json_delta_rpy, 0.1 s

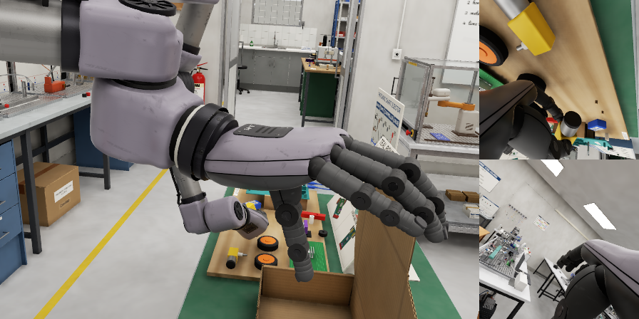R 398 -310 431, 64 0 -77, 77 0 64, 96, tips 15 -12 123, 26 105 124, 5 106 125, -16 106 122, -40 102 103. L 60 366 95, -33 94 4, -54 -22 81, 9, tips 15 -30 124, 22 -63 126, 5 -45 63, -12 -42 56, -28 -39 51. Base. Camera 411 -632 597, -34 89 -31, 93 38 6

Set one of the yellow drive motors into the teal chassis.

{"left": {"position": {"x": 0.1, "y": 3.0, "z": 0.4}, "rotation": {"roll": 0.1, "pitch": 4.0, "yaw": -0.8}, "grip": 0.00}}
